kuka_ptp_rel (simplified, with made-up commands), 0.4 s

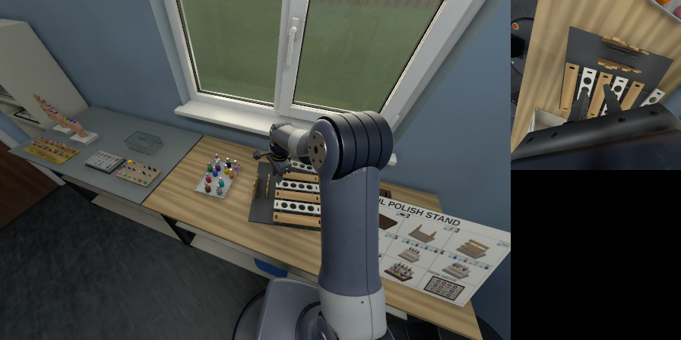R joints -30 45 74 -1 61 -103, 510 255 209, 0 -1 -100, 73 69 -1, 30. Torso joints 547. Base. Camera 15 180 810, 63 21 -75, 32 -95 0

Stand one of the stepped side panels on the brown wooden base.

PTP_REL {A1 -0.32, A2 7.76, A3 -8.16, A4 0.23, A5 0.43, A6 -24.13}
